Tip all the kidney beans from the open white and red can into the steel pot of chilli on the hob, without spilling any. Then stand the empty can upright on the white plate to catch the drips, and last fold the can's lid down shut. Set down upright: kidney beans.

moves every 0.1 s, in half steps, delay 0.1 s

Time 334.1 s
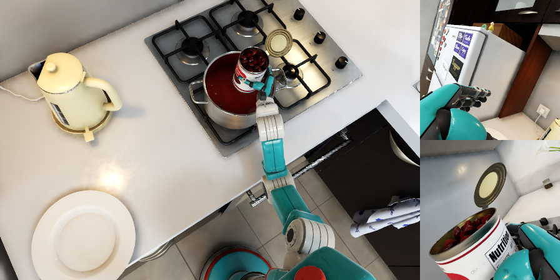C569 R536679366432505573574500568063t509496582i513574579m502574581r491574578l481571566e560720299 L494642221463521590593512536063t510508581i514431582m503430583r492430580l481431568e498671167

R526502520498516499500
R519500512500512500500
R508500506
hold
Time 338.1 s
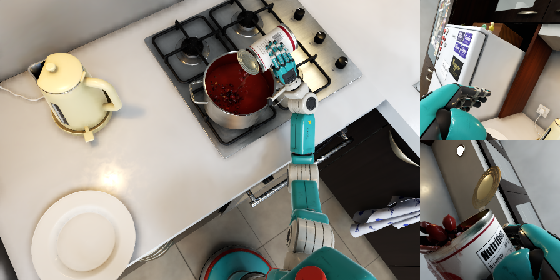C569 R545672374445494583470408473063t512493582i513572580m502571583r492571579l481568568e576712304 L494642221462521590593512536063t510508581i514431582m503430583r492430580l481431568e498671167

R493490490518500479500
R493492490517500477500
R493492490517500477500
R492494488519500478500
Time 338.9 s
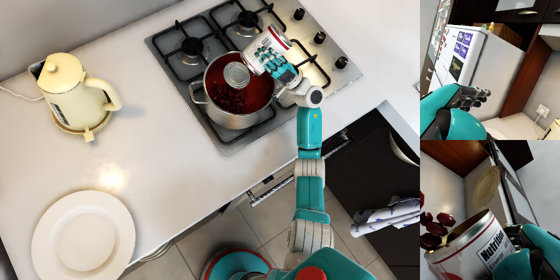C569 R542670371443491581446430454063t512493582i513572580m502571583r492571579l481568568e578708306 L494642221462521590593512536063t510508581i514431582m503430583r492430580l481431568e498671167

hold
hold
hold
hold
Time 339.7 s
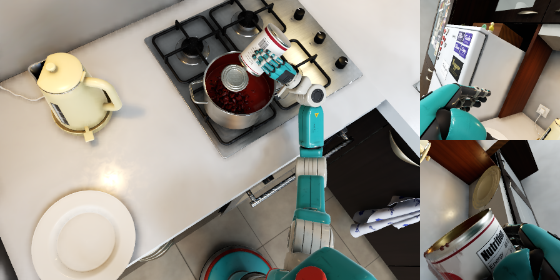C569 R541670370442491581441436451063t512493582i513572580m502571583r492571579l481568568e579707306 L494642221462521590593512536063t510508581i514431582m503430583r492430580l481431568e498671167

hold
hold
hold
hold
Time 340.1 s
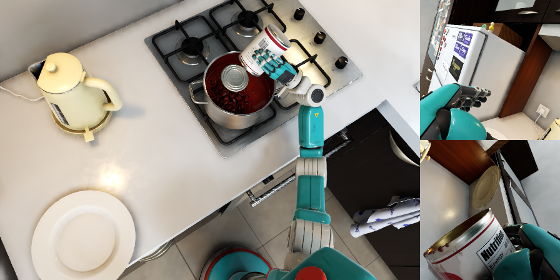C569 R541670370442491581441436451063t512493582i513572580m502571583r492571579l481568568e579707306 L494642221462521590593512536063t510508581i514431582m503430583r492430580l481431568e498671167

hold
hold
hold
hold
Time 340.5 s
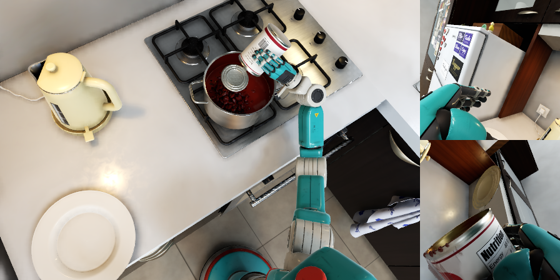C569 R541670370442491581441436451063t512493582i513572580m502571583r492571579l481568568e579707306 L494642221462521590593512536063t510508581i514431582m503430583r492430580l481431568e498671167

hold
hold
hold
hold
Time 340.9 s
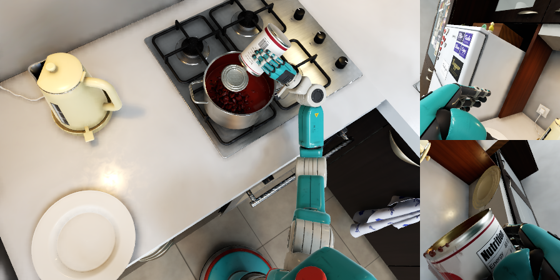C569 R541670370442491581441436451063t512493582i513572580m502571583r492571579l481568568e579707306 L494642221462521590593512536063t510508581i514431582m503430583r492430580l481431568e498671167

hold
hold
R506490501492496508500
R512484503481494518500
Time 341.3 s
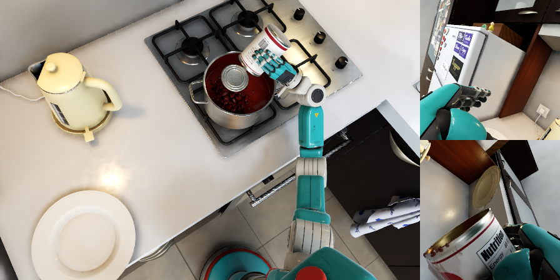C569 R541670370442491581441436451063t512493582i513572580m502571583r492571579l481568568e579707306 L494642221462521590593512536063t510508581i514431582m503430583r492430580l481431568e498671167

R519482506474494526500
R522484510468494532500e490502502
R523494512464496541500
R523508512460498550500
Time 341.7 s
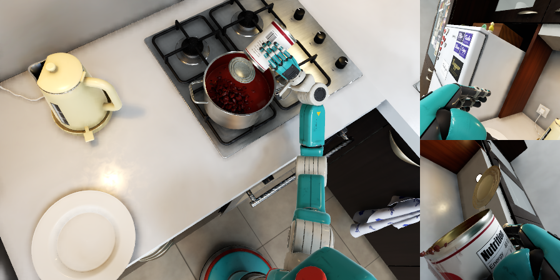C569 R544667372440495580456419462063t512493582i513572580m502571583r492571579l481568567e578707307 L494642221462521590593512536063t510508581i514431582m503430583r492430580l481431568e498671167

R520518509459500554500
R513524501458500556500
R496524485458500556500
R477518468458498556500
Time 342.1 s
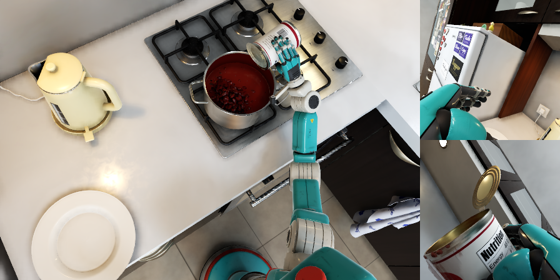C569 R548671375441496581492401489063t512493582i513572580m502571583r492571579l481568567e576714303 L494642221463521590593512536063t510508581i514431582m503430583r492430580l481431568e498671167

R460504452458496556500
R448494440456492555500
R441498435455488552500
R436508433454486550500
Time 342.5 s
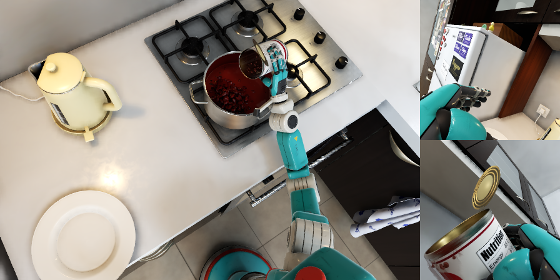C569 R539673366439497580532408521063t512493582i513572580m502571583r492571579l481568567e578720297 L494642221462521590593511536063t510508581i514431582m503430583r492430580l481431568e498671167

R428518431455482548500
R422522429457478544500e438526482
R414522423458472536500e437520479
R407522418460466531500e434518476
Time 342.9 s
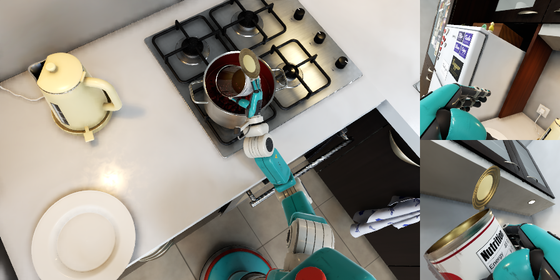C569 R523676351430499571555436554063t512493582i513572580m502571583r492571579l481568567e569725293 L494642221462521590593511536063t510508581i514431582m503430583r492430580l481431568e498671167

R406520415462462527500e434514476
R404518414464458523500e437510475
R404518414464456517500
R407518413464454513500
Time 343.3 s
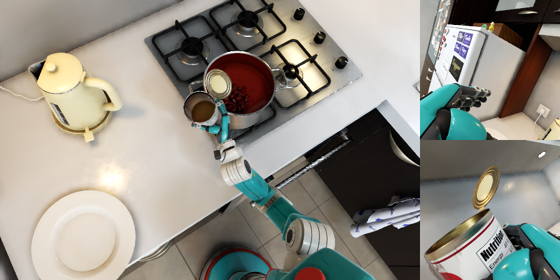C569 R502681333413501550547467582063t512493582i513572580m502571583r492571579l481568567e556728288 L494642221462521590593512536063t510508581i514431582m503430583r492430580l481431568e498671167

R409520414466452509500
R409522414471452507500e459498473
R409524414483450504500
R408528416494448499500
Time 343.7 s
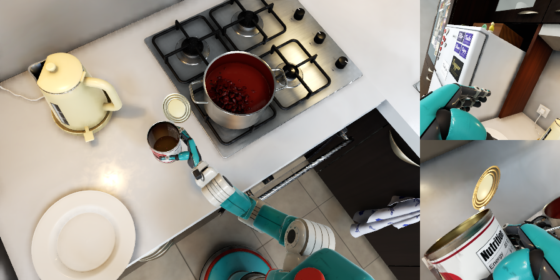C569 R482685314401502517517493598063t512493582i513572580m502571583r492571579l481568567e545728281 L494642220462521590593511536063t510508581i514431582m503430583r492430580l481431568e498671167

R408530416500448500500
R408532416500448500500
R409538414501448498500
R411542415501452498500e466478503
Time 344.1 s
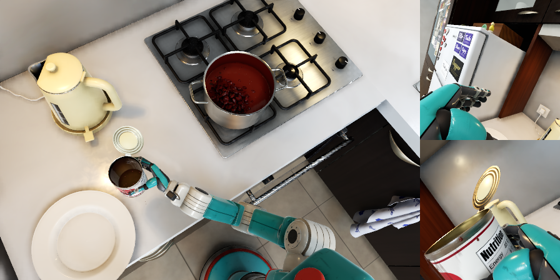C569 R461691294402502479479496598063t512493582i513572580m502571583r492571579l481568567e540727278 L494642220462521590593511536063t510508581i514431582m503430583r492430580l481431568e498671167

R416550417500458500500e462476497
R423558422500464500500e459476484
R438564433500478500500e462482468
R453568447502490501500
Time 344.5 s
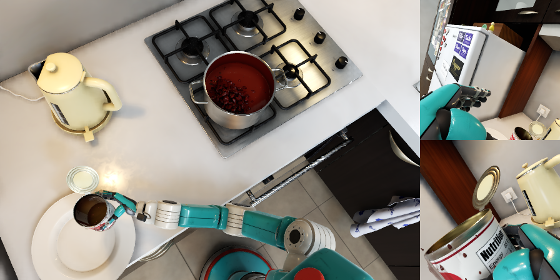C569 R443701275414502449449496586063t512493582i513572580m502571583r492572579l481568567e532722277 L494642220462521590593511536063t510508581i514431582m503430583r492430580l481431568e498671167

R470566463502496501500
R484558478500498500500
R494548489
R500534496
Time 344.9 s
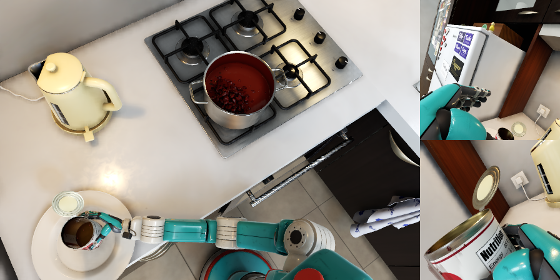C569 R435715266416502445445495583063t512493582i513572580m502571583r492571579l481568567e527721268 L494642220462521590593511536063t510508581i514431582m503430583r492430580l481431568e498671167

R504518500
hold
R504498502
hold
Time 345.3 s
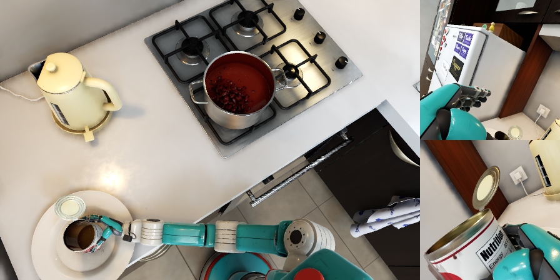C569 R435720265417502445445495583063t512493582i513572580m502571583r492571579l481568567e527721266 L494642220462521590593511536063t510508581i514431582m503430583r492430580l481431568e498671167

hold
hold
hold
R505498502
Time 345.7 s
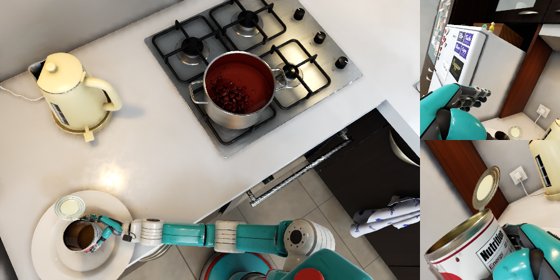C569 R434720266416502445445495583063t512493582i513572580m502571583r492571579l481568567e527721266 L494642220462521590593511536063t510508581i514431582m503430583r492430580l481431568e498671167

R507496505
hold
hold
hold
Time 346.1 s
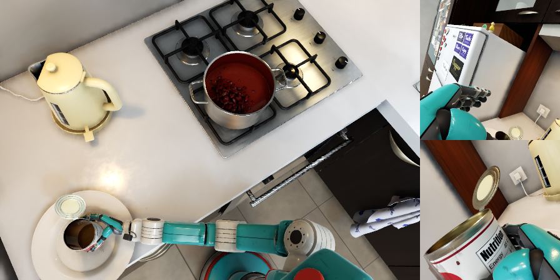C569 R435720266416502445445495583063t512493582i513572580m502571583r492571579l481568567e527721267 L494642220462521590593511536063t510508581i514431582m503430583r492430580l481431568e498671167

hold
R504500502
R504504502499500502500
R504508500
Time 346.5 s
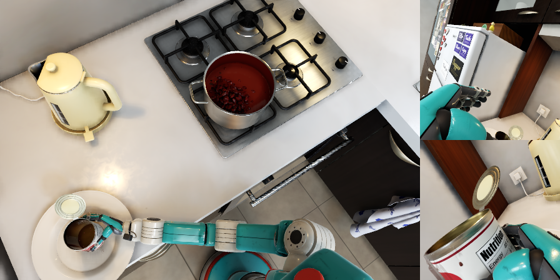C569 R435720266416502445445496583063t512493582i513572580m502571583r492571579l481568567e527721267 L494642220462521590593511536063t510508581i514431582m503430583r492430580l481431568e498671167

R504510500497500501500
R504510500
R504508500
R504508502
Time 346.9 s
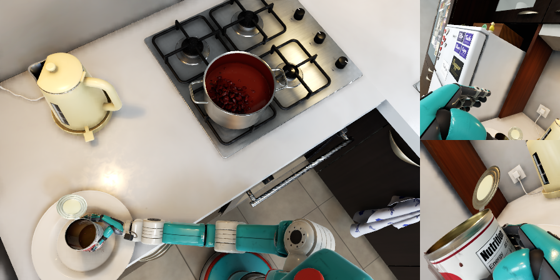C569 R435722266416501445445496583063t512493582i513572580m502571583r492571579l481568567e527721266 L494642220462521590593511536063t510508581i514431582m503430583r492430580l481431568e498671167

R504510502
R504496500
R504494502
hold
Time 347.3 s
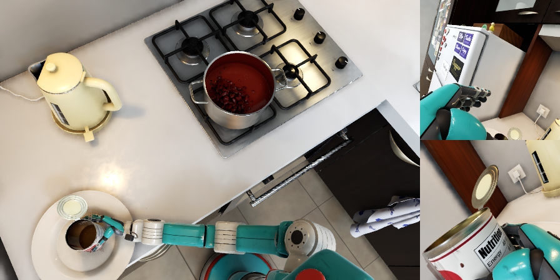C569 R435723266416501445445496583063t513493582i514572580m502572583r492572579l481569567e527721266 L494642220463521590593511536063t510508581i514431582m503430583r492430580l481431568e498671167

Rr501496501l501501500
hold
hold
Rt499544496l500498501
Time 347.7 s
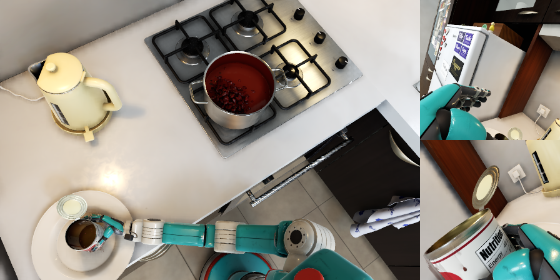C569 R435723266416501445445496583063t513493582i514572580m502572583r492572579l482570567e527721266 L494642220462521590593511536063t510508581i514431582m503430583r492430580l481431568e498671167

Rt499527502i499486504m500490501r500497501l500499501
Rt500504501i500498501m500498500r500499500l499500500
Rt500498499i500501499m500502499r500502499l500502499
Rt500497499i500503498m500504498r500504498l500504497
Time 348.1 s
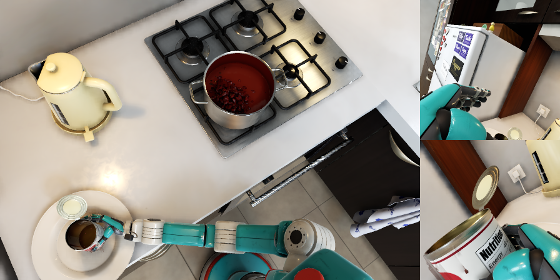C569 R435723266416501445445496583063t512492581i513573580m502572583r492572579l482569567e527721266 L494642220462521590593511536063t510508581i514431582m503430583r492430580l481431568e498671167

Rt500494497i500507495m500508495r500509495l500508494
Rt498491495i500508494m500506496r500506496
Rt498494496i500503498m500503497r500502499l500504496
Rt498498498i500499501l500501499
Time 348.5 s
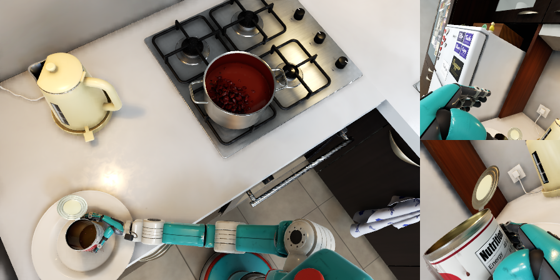C569 R435723266416501445445496583063t512486579i513579576m502578579r492579575l482575563e527721266 L494642220462521590593511536063t510508581i514431582m503430583r492430580l481431568e498671167

R507498503m501499500r500499501
R513498506
R518496510
R522494514
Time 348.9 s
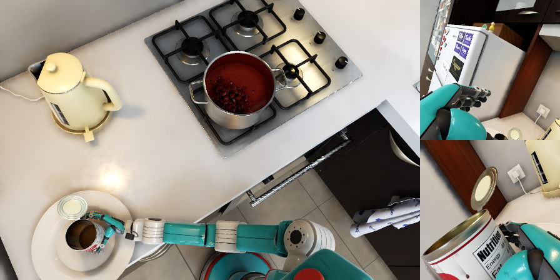C569 R435723267416501445445496583063t510484577i513578577m503578578r492578576l482576562e528721266 L494642220462521590593511536063t510508581i514431582m503430583r492430580l481431568e498671167

R528494517
R533490519
R536488522
R533486519
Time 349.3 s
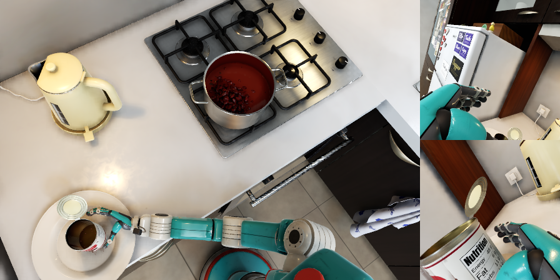C569 R440722270416501445445496583063t510484577i513578577m503578578r492578576l482576562e533725270 L494642220463521590593511536063t510508581i514431582m503430583r492430580l481431568e498671167

R527488514
hold
R505496502
hold
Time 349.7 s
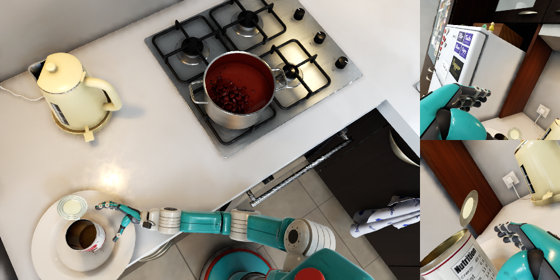C569 R445720273416501445445496583063t510484577i513578577m503578578r492578576l482576562e537727274 L494642220463521590593512536063t510508581i514431582m503430583r492430580l481431568e498671167

hold
hold
hold
R503488503492502494500t500508505i500488506m500488505r500488505l500490507
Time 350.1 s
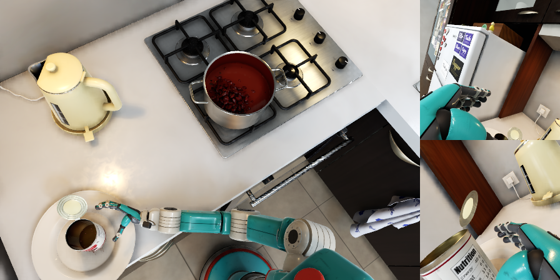C569 R445720273416501445445496583063t510484577i513578577m503578578r492578576l482576562e537727274 L494642220462521590593511536063t510508581i514431582m503430583r492430580l481431568e498671167

R501478507482504486500t500511505
R498472514476504481500i500487505m500489504r500489504l500490507
R496470520470506478500t500512502i500489501m500490501r500489501l500492504
R496470524467506475500t500509501i501488500m500488500r500488500l500494503
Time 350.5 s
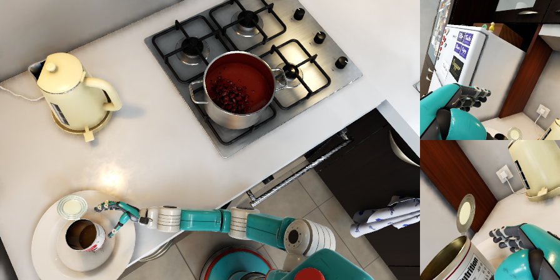C569 R445716275415502447447510584063t510493581i513567583m503567582r492567580l482567568e536726276 L494642220462521590593511536063t510508581i514431582m503430583r492430580l481431568e498671167

R495470526466506474500t500506500l500493503
R494470528466508474500t500503500m500495500l500494502
R492470529466508474500t500504500i500498500m500498500
R492472529466506474500t500505500
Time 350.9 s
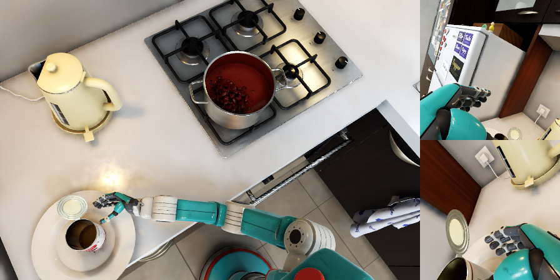C569 R443710281413506450456540580044t510502582i514556583m503556583r492556580l482559572e531721279 L494642220462521590593511536063t510508581i514431582m503430583r492430580l481431568e498671167

R492474529467506475500
R493478525472506479500t500509500i500495500m500497500
R495480522477506483500t500501500i500499500m499500500
R495486515482504486500i500501500
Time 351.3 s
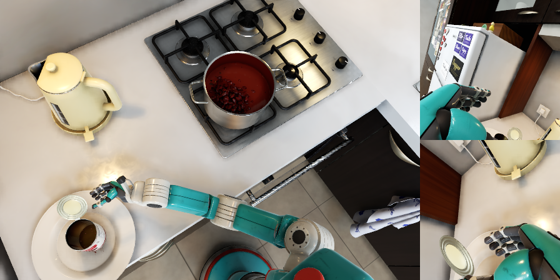C569 R441705287413510452469565570037t510507582i514554583m503555583r492555580l482557572e525713281 L494642220462521590593511536063t510508581i514431582m503430583r492430580l481431568e498671167

R498490510487502490500m500501500
R500494504492502494500
hold
hold
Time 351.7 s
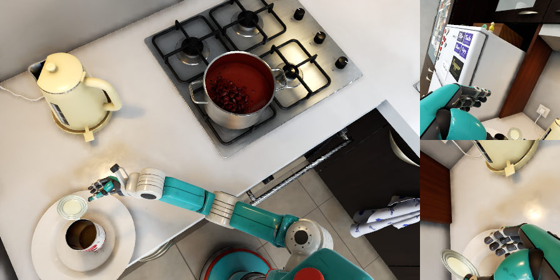C569 R439704289412512453476574563038t510507582i514555583m503555583r492555580l482557572e522709282 L494642220462521590593511536063t510508581i514431582m503430583r492430580l481431568e498671167

hold
hold
hold
R503498497
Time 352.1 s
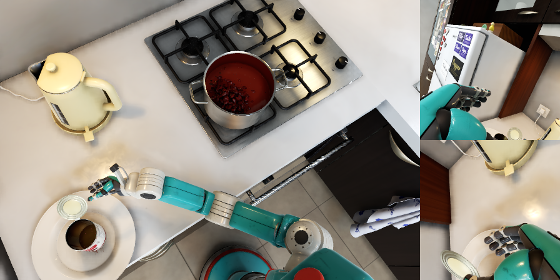C569 R439703289412512453476574563038t510507582i514555583m503555583r492555580l482557572e522709282 L494642220462521590593512536063t510508581i514431582m503430583r492430580l481431568e498671167

hold
hold
hold
R496500494t500505500i500495500m500495500r500495500l500496500
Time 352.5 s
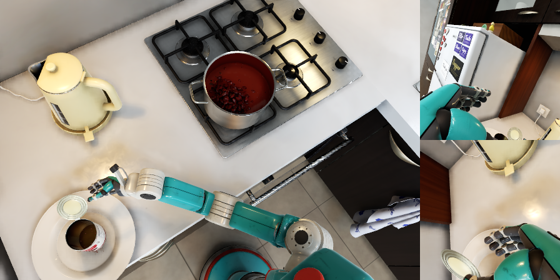C569 R439703289412512453476574563038t510507582i514555583m503555583r492555580l482557572e521709281 L494642220462521590593511536063t510508581i514431582m503430583r492430580l481431568e498671167

R489502491e490486498
R482502486t500505500i500495500m500495500r500495500e487480499
R480500487t500504500i500495500m500495500r500495500l500497499e485476495
R482500486t500504500i500495500m500495500r500495500l500497500e485478494
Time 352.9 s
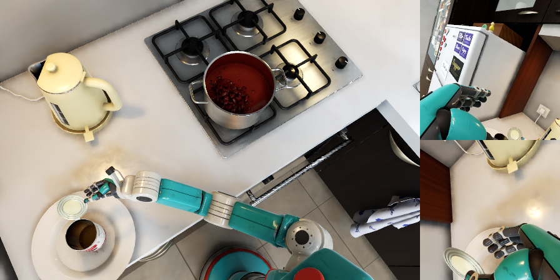C569 R436704287412512453476574563029t510511582i514550583m503550583r492551580l482553573e520707281 L494642220462521590593511536063t510508581i514431582m503430583r492430580l481431568e498671167

R488502488t500504500i500495500m500495500r500495500l500496500e487480494
R491500492t500505500i500495500m500495500r500495500l500495500
R493500495t500505500i500495500m500495500r500495500
Rt500505500i500495500m500495500r500495500l500495500
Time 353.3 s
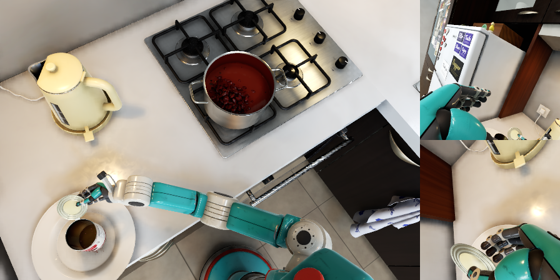C569 R432704285412512453476574563018t510516582i514544583m503544583r492544580l482548572e518703280 L494642220462521590593511536063t510508581i514431582m503430583r492430580l481431568e498671167

Rt500505500i500495500m500495500r500495500l500495500
Rt500505500i500495500m500495500r500495500l500495500
Rt500505500i500495500m500495500r500495500l500495500
R503498497t500505500i500494500m500495500r500495500l500495500
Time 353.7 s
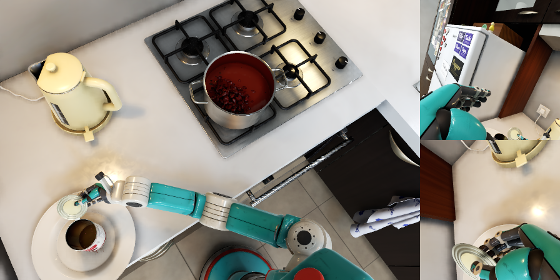C569 R432705285412512453476574563007t510521582i514539583m503539583r492539580l482543572e517703280 L494642220462521590593511536063t510508581i514431582m503430583r492430580l481431568e498671167

R503498497502500501500t500505500i500495500m500495500r500495500l500495500
R506494496509500504500t500506500i500496499l500494500
R507492494519500506500t500506498i499496498m500499499r500494500l500492500
R508490491526500509500t501513494i499494497m500498498
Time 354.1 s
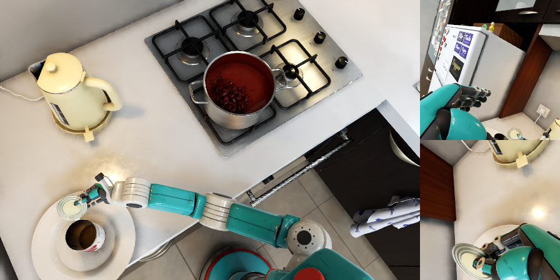C569 R432704284412512454476572565000t510525583i514534583m503534583r491534581l482537572e518703280 L494642220462521590593511536063t510508581i514431582m503430583r492430580l481431568e498671167

R509488489534500513500t502517491i499491496m500497497r501495498e507512505
R509488484541500516500r501496498e509514504
R510488482545500517500i499490496m500496499l501499500
R511490479547500518500t500515493i498489495m500497499r501498499
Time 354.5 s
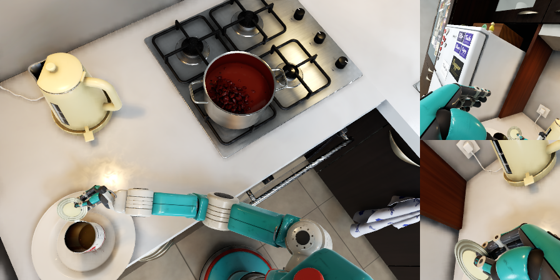C569 R432702282411515457470552580000t511527582i515534583m503533582r491530581l482531572e520706280 L494642220462521590593512536063t510508581i514431582m503430583r492430580l481431568e498671167

R511492479547500518500
R511494479547500518500i497487494
R511494479547500518500
R511498479548498519500
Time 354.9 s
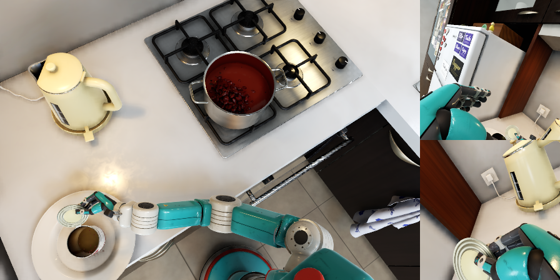C569 R434701278409517463466517592000t511528581i511535583m502532582r492529580l483530572e522711279 L494642220462521590593511536063t510508581i514431582m503430583r492430580l481431568e498671167

R511500479548498519500t499514494m500499500e509512500
R511502479547500518500e508510501
R511504481547500518500
R511506481547500518500t498513494
